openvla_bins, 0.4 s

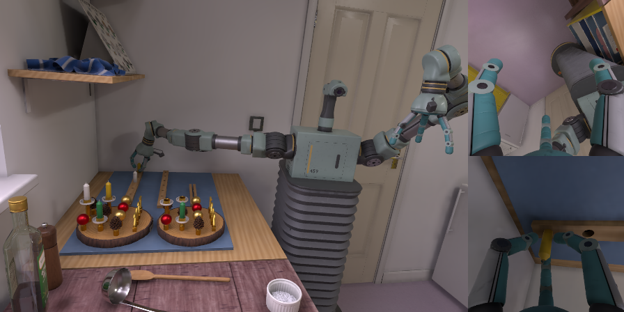R -512 60 1542, -41 84 35, -41 18 -90, 29, tips 0 -23 147, 20 11 146, -19 11 146. L 571 -41 880, -8 96 27, -100 -8 -1, 142, tips 0 82 147, 71 -41 147, -71 -41 147. Base. Camera 568, 8 -96 -27

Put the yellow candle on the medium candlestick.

128 129 128 128 128 128 53 128 128 128 128 128 128 128 128 128 128 128 128 128 128 128 255 128 128 128 128 128 128 128 128 128 128 128 128
